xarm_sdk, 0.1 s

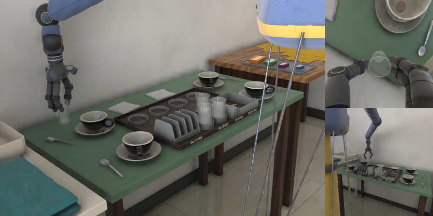R 956 -312 85, -1 0 -100, 1 100 0, 49, tips 0 -36 176, 15 35 178, -15 36 178. Base. Camera 144 954 618, 27 -89 -37, -96 -27 -5
arm.set_servo_cartesian([955.8, -312.1, 84.6, 179.9, -0.6, 179.6])
arm.set_gripper_position(273)
arm.move_thumb(0.0, -35.9, 176.4)
arm.move_index(15.2, 34.7, 177.8)
arm.move_middle(-15.2, 36.4, 178.4)
base.move(0.0, 0.0, 0.0)

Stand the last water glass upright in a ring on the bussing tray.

arm.set_servo_cartesian([955.6, -311.9, 91.5, 179.8, -0.7, 180.1])
arm.set_gripper_position(189)
arm.move_thumb(0.0, -25.9, 174.4)
arm.move_index(15.2, 27.7, 176.8)
arm.move_middle(-15.2, 27.4, 176.3)
